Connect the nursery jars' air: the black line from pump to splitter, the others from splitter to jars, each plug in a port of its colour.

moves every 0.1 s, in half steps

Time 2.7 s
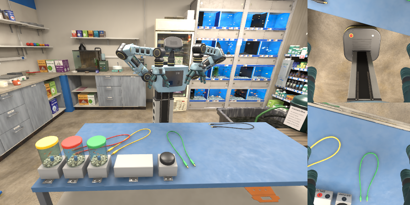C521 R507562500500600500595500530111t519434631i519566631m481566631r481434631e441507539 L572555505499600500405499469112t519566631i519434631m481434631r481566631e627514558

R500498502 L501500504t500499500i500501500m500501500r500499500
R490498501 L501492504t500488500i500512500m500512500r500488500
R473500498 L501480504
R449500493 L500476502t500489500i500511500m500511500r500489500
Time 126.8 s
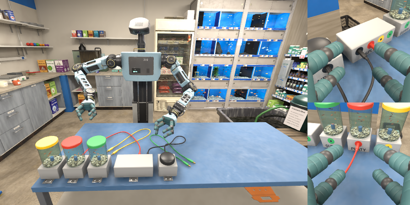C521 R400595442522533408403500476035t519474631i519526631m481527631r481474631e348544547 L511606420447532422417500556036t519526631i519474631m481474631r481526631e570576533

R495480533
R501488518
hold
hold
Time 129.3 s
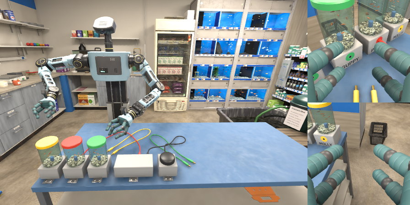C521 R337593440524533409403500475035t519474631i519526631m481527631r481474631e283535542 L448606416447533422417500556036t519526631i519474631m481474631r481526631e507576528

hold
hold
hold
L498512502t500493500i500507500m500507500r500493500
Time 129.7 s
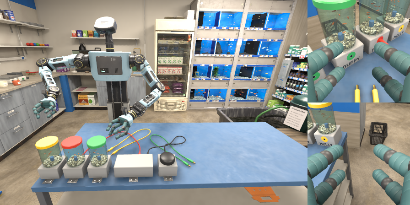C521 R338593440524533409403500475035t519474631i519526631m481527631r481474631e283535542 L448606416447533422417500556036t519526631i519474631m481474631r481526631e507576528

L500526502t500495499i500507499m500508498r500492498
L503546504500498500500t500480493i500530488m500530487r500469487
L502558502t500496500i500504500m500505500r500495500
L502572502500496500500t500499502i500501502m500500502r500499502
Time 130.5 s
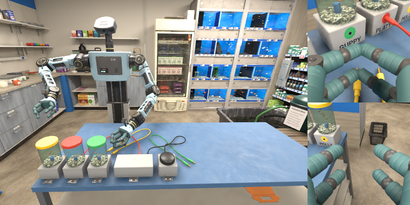C521 R338593440524533409403500475035t519474631i519526631m481527631r481474631e283535542 L448625415449533421416500554000t519509628i519497626m481494627r481506627e497582529

L503550504i500487505m500489504r500511504
L503536504
L501524504m500495502
hold
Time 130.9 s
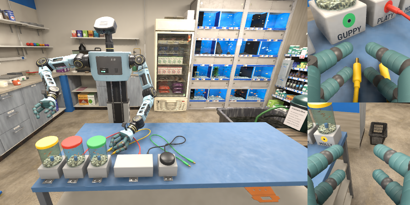C521 R338593440524533409403500475035t519474631i519526631m481527631r481474631e283535542 L448631416449533421416500554014t519516631i519485631m481484631r481515631e490586530

L500506502
hold
hold
hold
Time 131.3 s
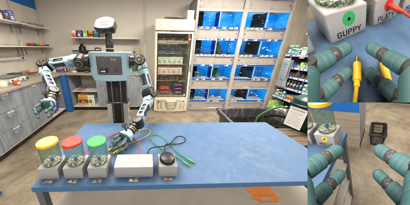C521 R338593440524533409403500475035t519474631i519526631m481527631r481474631e283535542 L448632416449533421416500554015t519516631i519485631m481484631r481515631e490586529

hold
hold
L502498502
hold
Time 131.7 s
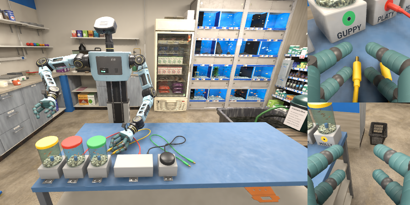C521 R338593440524533409403500475035t519474631i519526631m481527631r481474631e283535542 L448632416449533421416500554015t519516631i519485631m481484631r481515631e490586529

Lr500500501
hold
L502498502
hold
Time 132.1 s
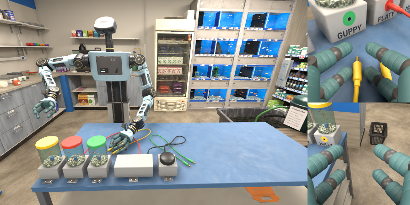C521 R338593440524533409403500475035t519474631i519526631m481527631r481474631e283535542 L448632416449533421416500554015t519516631i519485631m481484631r481516632e490586529

Lr500500499
hold
hold
L502500502500500502500
L502502502
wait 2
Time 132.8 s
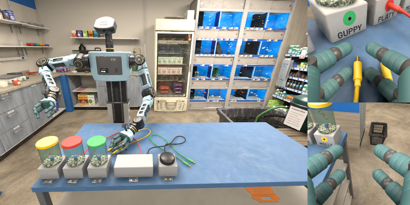C521 R338593440524533409403500475035t519474631i519526631m481527631r481474631e283535542 L448632416449533421416500554015t519516631i519485631m481484631r481515631e489586529

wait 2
Lm500501499
Lr500500501
L501502504
hold
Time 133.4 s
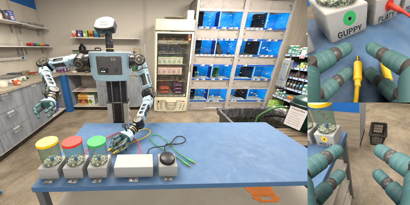C521 R338593440524533409403500475035t519474631i519526631m481527631r481474631e283535542 L448632416449533421416500554015t519516631i519485631m481485631r481515631e489586529

L500504502
hold
hold
Lr500501500
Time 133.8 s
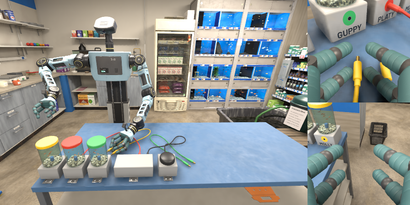C521 R338593441524533409403500475035t519474631i519526631m481527631r481474631e283535542 L448632416449532421416499554015t519516631i519485631m481485631r481515631e489586529

Lm500500501r500502500
hold
hold
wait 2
L500502502r500501501
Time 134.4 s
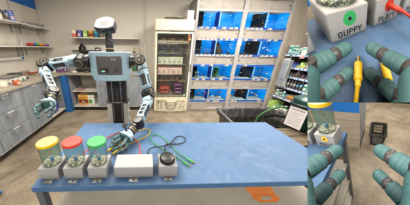C521 R338593440524533409403500475035t519474631i519526631m481527631r481474631e283535542 L449632416449532421416500554015t519516631i519485631m481485631r481515631e489586529

Lm500498500
hold
hold
Lm500518492r500482492
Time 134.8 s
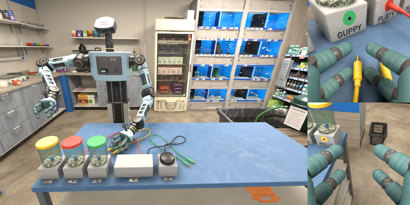C521 R338593440524533409403500475035t519474631i519526631m481527631r481474631e283535542 L448632416449533421416499554015t519516631i519485631m481485631r481515631e489586529

Lm500520490r500480490
Lm500518492
Lm500514493r499484492
Lr499484492
Lr499484492
Lr499484492
Lr499485492
Lr499485493
hold
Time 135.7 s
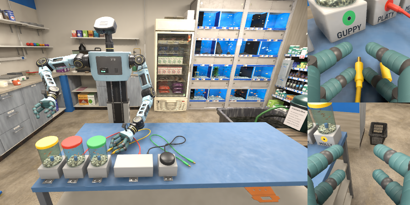C521 R337593440524533409403500475035t519474631i519526631m481527631r481474631e283535542 L448632416449533421416499554015t519516631i519485631m481489629r481512630e489586529

hold
L504490501
L504476501
L507452503
L507434505500498500500
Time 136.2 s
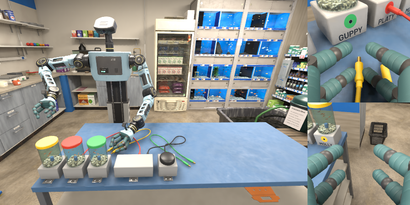C521 R338593440524533409403500475035t519474631i519526631m481527631r481474631e283535542 L449631415449533421416500554015t519516631i519485631m481489629r481512630e492585529

L511428508500494502500
L508430513500492502500e560472508
L512436514500488502500e517504532
L516440514500486502500e482530547
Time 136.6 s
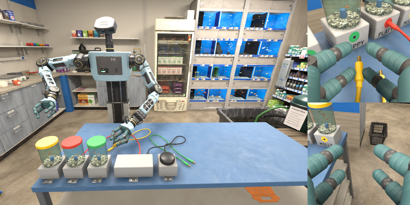C521 R338593440524533409403500475035t519474631i519526631m481527631r481474631e283535542 L450620416451533419414500552015t519516631i519485631m481489629r481512630e502581531

L526442512498478502500
L547444516498462500500
L569458516498446498500
L591484513500432498500
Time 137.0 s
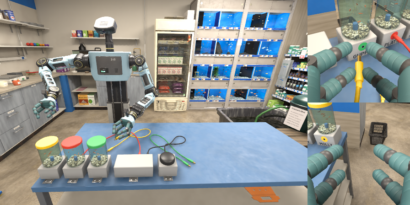C521 R338593440524533409403500475035t519474631i519526631m481527631r481474631e283535542 L453611418461532414409499541015t519516631i519485631m481489629r481512630e492589541

L598518506500428498500
L590548491502434500500
L572568478502446500500
L548570465502464500500
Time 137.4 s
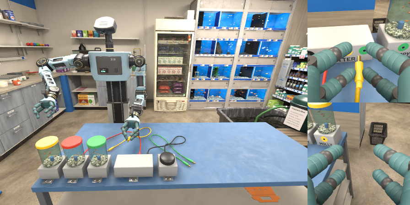C521 R337593440524533409403500475035t519474631i519526631m481527631r481474631e283535542 L470614417497532405400499503015t519516631i519484631m481489629r481512630e469594546

L527560462502478498500
L511544466
L505528475
L502514486500498500500
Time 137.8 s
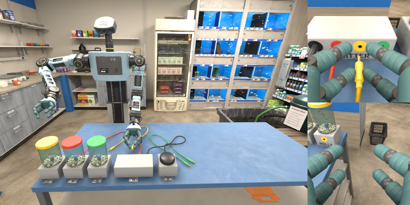C521 R338593440524533409403500475035t519474631i519526631m481527631r481474631e283535542 L474623412506533406400500494015t519516631i519484631m481489629r481512630e463592539

hold
hold
hold
hold
Lm500515492
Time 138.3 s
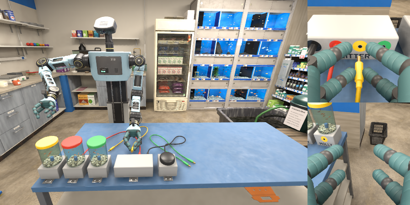C521 R338593440524533409403500475035t519474631i519526631m481527631r481474631e283535542 L474623411506533406400500493015t519516631i519484631m481489629r481512630e463592538

Lm500520488r500480488
hold
Lm500519489
Lr500480489
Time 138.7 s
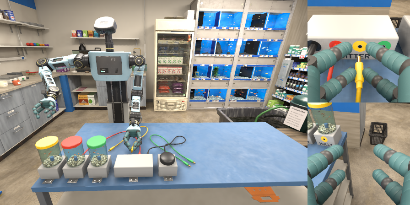C521 R338593440524533409403500475035t519474631i519526631m481527631r481474631e283535542 L474623411506533406400500493015t519516631i519484631m481490628r481512629e463592537

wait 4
L501502494
L500504486
L501504478500502500500
L503504475
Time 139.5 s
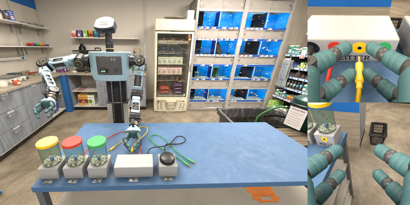C521 R338593440524533409403500475035t519474631i519526631m481527631r481474631e283535542 L474624409506533406400500493015t519516631i519484631m481490628r481512629e463591535

L503504475
L503502479
L501500482
L502498486
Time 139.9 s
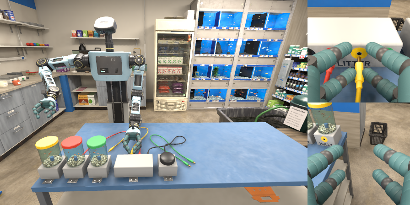C521 R338593440524533409403500475035t519474631i519526631m481527631r481474631e283535542 L474625405506533406400500494015t519516631i519484631m481490628r481512629e465590531

L502498488502500500500
L503498490504500501500
L503496490508500501500
L502496488510500501500
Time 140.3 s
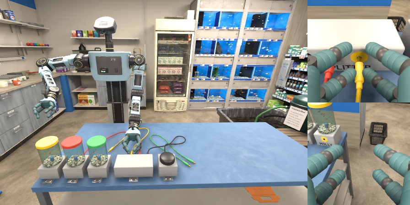C521 R338593440524533409403500475035t519474631i519526631m481527631r481474631e283535542 L474625403506534406400500494015t519516631i519484631m481490628r481512629e465589529

L502494486510500501500
L501496482
L501498482
L503498481
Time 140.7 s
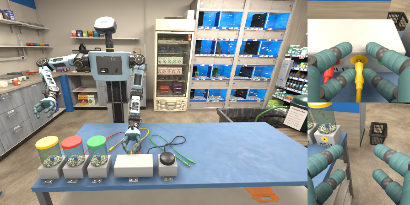C521 R337593441524533409403500475035t519474631i519526631m481527631r481474631e283535542 L474624401505539408400500494015t519516631i519484631m481490628r481512629e464587526

hold
hold
hold
hold
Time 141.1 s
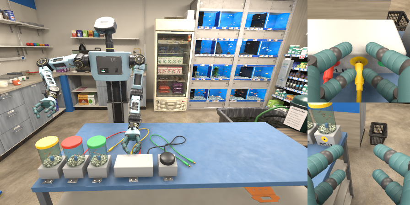C521 R337593441524532408403500475035t519474631i519526631m481527631r481474631e283535542 L474624401505540408400500494015t519516631i519484631m481490628r481512628e464587525

L502500498m500510496r500490496
L501498506500502500500m500499500r500501500
L501500508t500502500i500498500m500498500r500502500
L501500508t500503500i500497500m500497500r500503500
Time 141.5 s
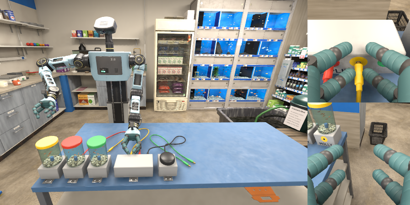C521 R337593440524533409403500475035t519474631i519526631m481527631r481474631e283535542 L474624401505540408400500495015t519516631i519484631m481488628r481513628e464587526

L500500512496500501500t500503500i500497500
L500498516494500501500
L499498520490498499500r500499500
L501500524490498499500r500499500
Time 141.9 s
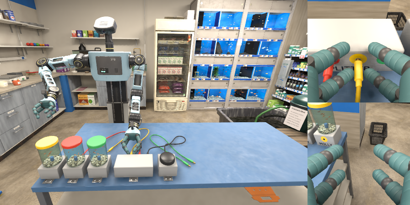C521 R338593440524533409403500475035t519474631i519526631m481527631r481474631e283535542 L474624402505538408400500495021t519519631i519481631m481486628r481515628e464589528

L499500524490500499500t500501500i500499500m500498501r500501501
L501500522490500499500r500502501
Li500499500m500496502r500504502
Li500499500m500496502r500504502
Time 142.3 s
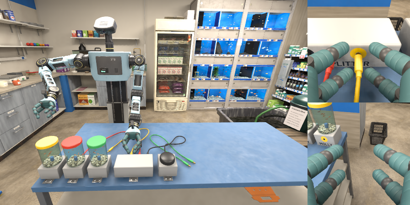C521 R338593440524533409403500475035t519474631i519526631m481527631r481474631e283535542 L474624405505533406400500494023t519520631i519481631m481485629r481516629e464590532

Lm500496502r500504502
Lr500503501
Lm500498501
hold
Lm500508500r500492500
Lm500525489r500474489
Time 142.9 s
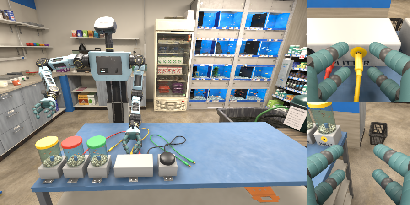C521 R338593440524533409403500475035t519474631i519526631m481527631r481474631e283535542 L474624406505532406400500494023t519520631i519480631m481481631r481520631e464590532

Lm500525488
Lm500524487r500476487
Lm500524485r500476485
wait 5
L502498498
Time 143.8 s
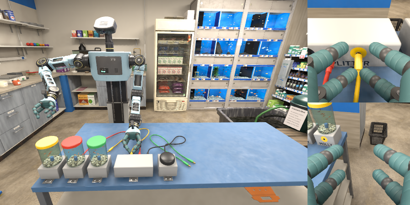C521 R338593440524533409403500475035t519474631i519526631m481527631r481474631e283535542 L474624406505532405400500494023t519520631i519480631m481491628r481509628e464590532

L503496492
L503496481
L504498471
L505498463
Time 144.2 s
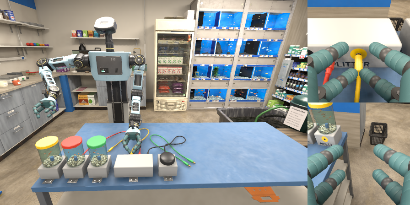C521 R338592441524532408403500475035t519474631i519526631m481527631r481474631e283535542 L474624405505533406400500494023t519520631i519480631m481492627r481508628e464590530

L504498457
L506500455
L504502459
L504502459
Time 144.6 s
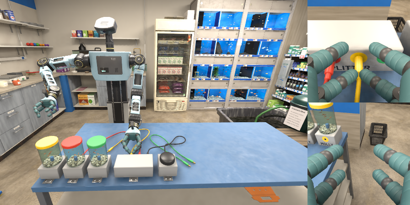C521 R337592442524532408403500475035t519474631i519526631m481527631r481474631e283535542 L474624403505534406400500494023t519520631i519480631m481492626r481508626e465588527

L505502461
L504502473
L502502488
L502500500
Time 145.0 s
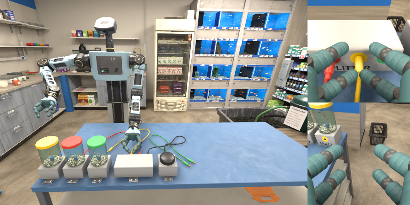C521 R337592442524532408403500475035t519474631i519526631m481527631r481474631e283536542 L474624403505534406400500494023t519520631i519480631m481492626r481509626e465588527

L501500508
L500500512
L500500512
hold
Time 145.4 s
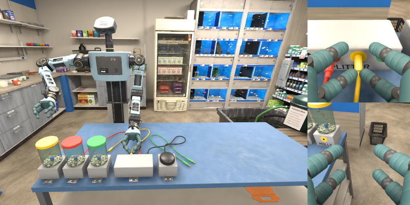C521 R337593440524533409403500475035t519474631i519526631m481527631r481474631e283535542 L474624404505533406400500494023t519520631i519480631m481491627r481508627e464590530

Lm500524486
L501498508
hold
hold
hold
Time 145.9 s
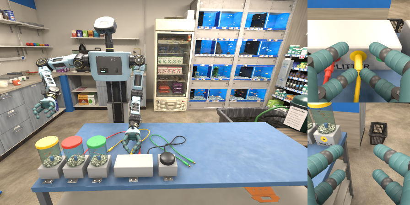C521 R338593440524533409403500475035t519474631i519526631m481527631r481474631e283535542 L474624404505532405400500494023t519520631i519480631m481491628r481509628e464590531

R508498499498508500500 L501498510t500506500i500494500m500480503r500520503
R521500493498516500500e517588522 L502498512m500476504r500524503
R535504487500528500500e533626518 L501492518m500473503r500527503
R544508482500536500500 L503482522m500488501r500512501
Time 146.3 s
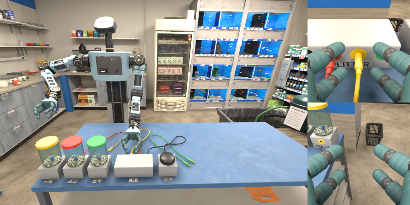C521 R339593439517532407402500482035t519474631i519526631m481527631r481474631e285545544 L473624406505532405400500494034t519525631i519475631m481473631r481527631e464590532

R551514477502544500500 L505470532m500499500r500500501e505512536
R555518476502552500500 L506458546m500505500r500495500e507516551
R557520476502556500500 L514442567500504500500m500505500r500495500e520520572
R557520478500558500500 L520430584498508500500
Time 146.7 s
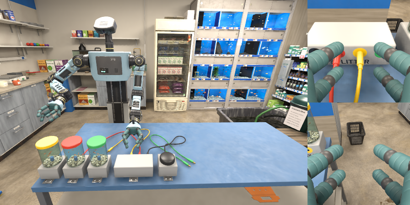C521 R345596435496532405400500505035t519474631i519526631m481527631r481474631e298569541 L474619410505533406400500494035t519526631i519474631m481472631r481528631e465593540

R556520480500558500500 L530424597498512500500
R556522480500560500500 L537424604498516500500
R553526478500558500500 L545428605500518500500
R553528476500556500500 L551432606500520500500
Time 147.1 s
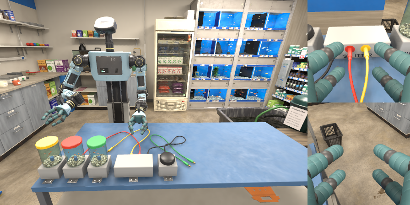C521 R353600431462532413408500540035t519474631i519526631m481527631r481474631e321586533 L480606427499532405400500501035t519526631i519474631m481474631r481526631e475595555

R549530477500550500500 L555438603500520500500
R546528479500542500500 L555444599500518500500
R540526482500532500500 L551452588500514500500
R532522485500524500500 L545458574498512500500
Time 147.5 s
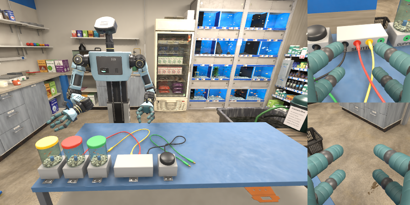C521 R360605427442532425421500561035t519474631i519526631m481527631r481474631e340589525 L488598443490533406401500510035t519526631i519474631m481474631r481526631e492589570

R519516491 L536468557498508500500
R510508497 L528476542
L518484526
L508490515500502500500
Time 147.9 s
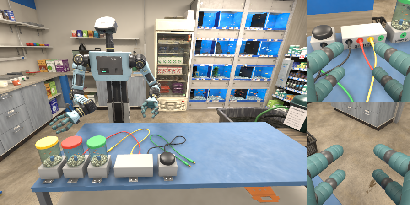C521 R363607426437532429425500566035t519474631i519526631m481527631r481474631e346589522 L493593450487532406401500514035t519526631i519474631m481474631r481526631e500583578

hold
hold
hold
hold
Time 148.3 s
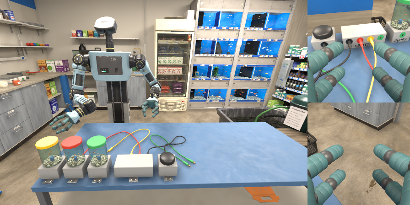C521 R363607426437532429425500566035t519474631i519526631m481527631r481474631e346589522 L494593451486533406401500515035t519526631i519474631m481474631r481526631e502582579

hold
hold
L496500503
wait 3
B500501501
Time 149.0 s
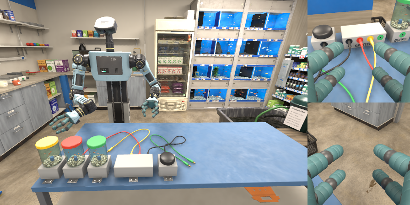C521 R363607426438532429425500566035t519474631i519526631m481527631r481474631e346589522 L494593451486533406401500514035t519526631i519474631m481474631r481526631e501582579

B501508508
B502520520
B504534533
B504545544
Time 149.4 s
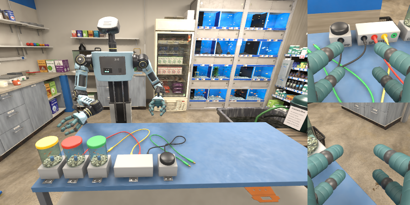C521 R382607423443533425420500561035t519474631i519526631m481527631r481474631e356589518 L510592457493533406400500508035t519526631i519474631m481474631r481526631e508582583

B505552551
B504554553
B504550550
B504542543
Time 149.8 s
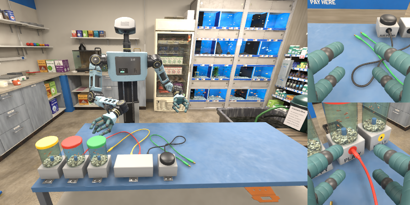C521 R424607421453532418413500550035t519474631i519526631m481527631r481474631e387589511 L547593472505533406400499494035t519526631i519474631m481474631r481526631e527582598

B503531532
B502518518
hold
hold
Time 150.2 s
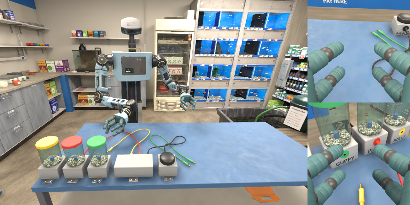C521 R441607421458532415410500544035t519474631i519526631m481527631r481474631e399589510 L561593480511533406401499488035t519526631i519474631m481474631r481526631e534583605

hold
hold
hold
hold
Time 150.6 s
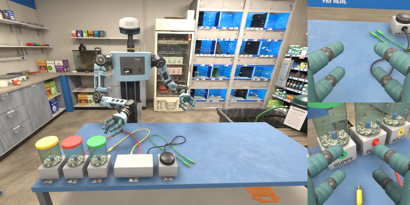C521 R441607421458532415410500544035t519474631i519526631m481527631r481474631e399589510 L560593480511533406401500488035t519526631i519474631m481474631r481526631e534582605

hold
hold
hold
R496512501t500511500i500495500m500489500r500511500
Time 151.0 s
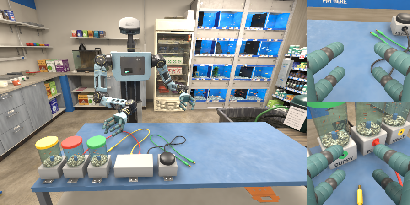C521 R441607421458532415410500544035t519474631i519526631m481526631r481474631e399589510 L560593480511533406401500488035t519526631i519474631m481474631r481526631e534582605

R498528500
R496548501500498500500t500505500i500495500m500493500r500505500
R496562501t500503500i500495500m500496500r500504500
R494574503i500495500m500498500
